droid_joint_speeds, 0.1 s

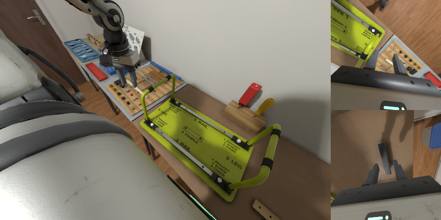R joints 61 44 -57 38 68 -81 -5, 530 -485 67, 1 0 -100, -10 -100 0, 40. L joints 2 145 -28 128 -47 46 26, 280 400 268, 1 0 -100, -36 93 0, 40. Torso joints 473. Base. Head 41 51. Camera 98 50 541, 48 42 -77, 65 -76 0

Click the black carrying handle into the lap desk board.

[-0.11, -0.16, 0.02, -0.28, -0.02, 0.22, -0.12, 0.64, 0.01, 0.00, -0.01, 0.00, 0.00, 0.00, 0.00, 0.64, 0.000, 0.000, 0.000, 0.00, 0.00, 0.00]
